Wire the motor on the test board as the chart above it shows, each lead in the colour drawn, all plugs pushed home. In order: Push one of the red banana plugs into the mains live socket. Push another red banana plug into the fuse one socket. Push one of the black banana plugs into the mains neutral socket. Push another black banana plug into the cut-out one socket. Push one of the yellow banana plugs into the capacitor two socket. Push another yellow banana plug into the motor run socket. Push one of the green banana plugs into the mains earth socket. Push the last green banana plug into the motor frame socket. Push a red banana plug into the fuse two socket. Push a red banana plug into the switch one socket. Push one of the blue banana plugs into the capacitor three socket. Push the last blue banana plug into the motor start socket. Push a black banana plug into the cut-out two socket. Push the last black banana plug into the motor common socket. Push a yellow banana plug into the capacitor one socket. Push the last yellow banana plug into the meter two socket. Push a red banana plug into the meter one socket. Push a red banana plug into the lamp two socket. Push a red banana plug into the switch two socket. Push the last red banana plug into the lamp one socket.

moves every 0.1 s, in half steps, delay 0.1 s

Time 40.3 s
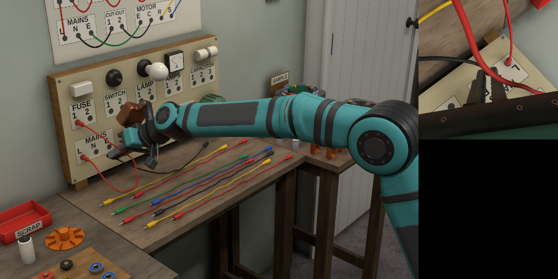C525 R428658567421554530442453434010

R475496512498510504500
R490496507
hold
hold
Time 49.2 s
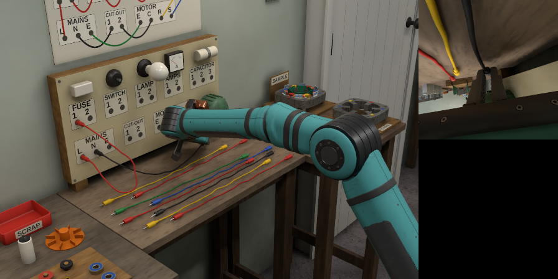C525 R492677629529560574407500536010

R435464424492438502500
R419466409490438502500
R407464398490440501500
R403462395492442500500
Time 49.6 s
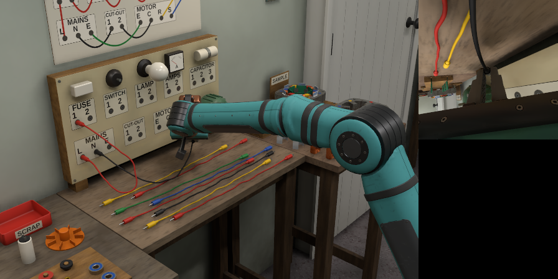C525 R482671618503563578400501503010

R400462392492444500500
R402460393494444499500
R406460399498442502500
R413460408501440503500
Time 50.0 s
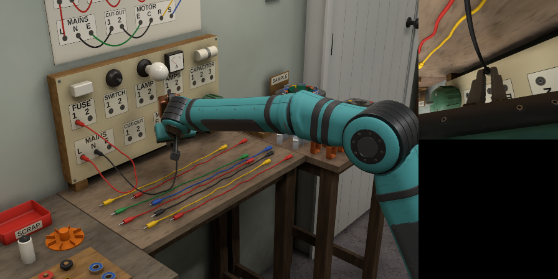C525 R466665601478567571404501470010

R425468429506440507500
R435472451509444509500
R446480485509456508500
R451486508508468509500
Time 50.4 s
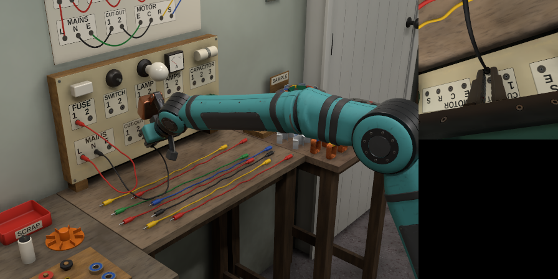C525 R452659588454564562420500440010

R462492520506482505500
R474496516503490503500
R489494509
hold
